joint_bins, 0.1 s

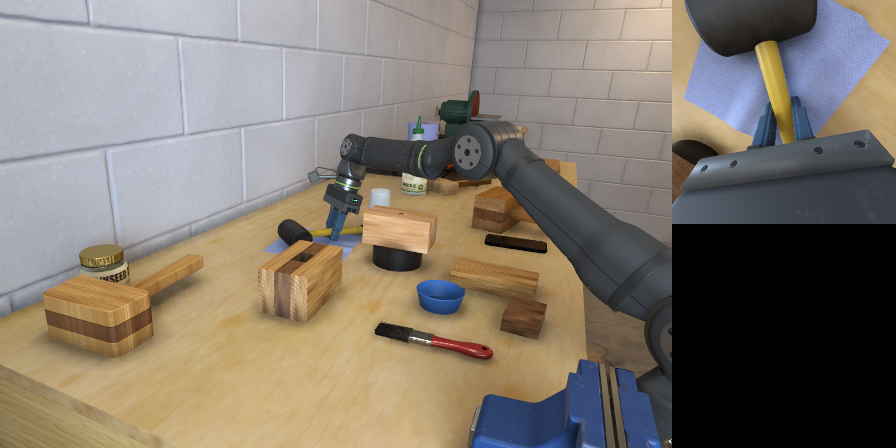R joints 32 70 24 18 84 93, 725 -360 917, 18 24 -95, 80 -60 1, 23. Camera 232 673 1318, 40 -86 -31, -90 -43 3

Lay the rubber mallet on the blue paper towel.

128 128 128 128 128 128 83
